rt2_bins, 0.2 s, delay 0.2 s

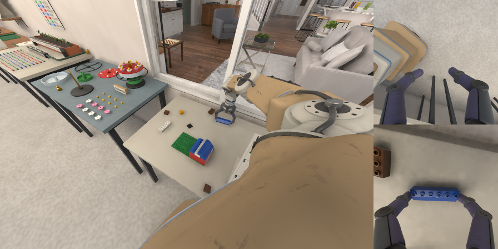R 350 -647 21, 0 0 -100, -92 -40 0, 90, tips 0 -56 146, 0 51 146. L 277 341 133, 0 0 -100, 73 68 0, 51, tips 0 34 146, 0 -33 146. Base. Head -42 48. Camera 80 -54 644, 49 -45 -75, -67 -74 0

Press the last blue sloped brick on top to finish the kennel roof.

0 128 128 140 127 128 127 106 128 129 128 128 127 127 128 128 128 128 128 128 150 128 128 128 128 128 128 128 128 128 128 128
